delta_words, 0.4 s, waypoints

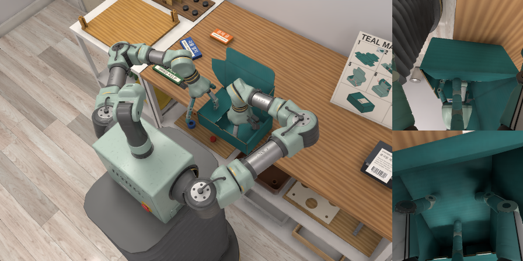R 23 1329 889, -1 100 0, -99 -1 -13, 75, tips 0 -45 146, 40 23 146, -39 23 147. L -81 1269 963, 40 88 -26, 11 23 97, 141, tips 0 112 127, 98 -56 127, -9 -7 146. Base. Camera 1346, -10 83 56, 99 12 0

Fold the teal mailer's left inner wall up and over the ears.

R right 2 down 14 near 2 tipright 1 open 3t500497500i502500502m501499501 L right 3 down 15 away 4 tipaway 9 ccw 4 tipleft 15 close 1t500500500i500500500m504500499 B500500500
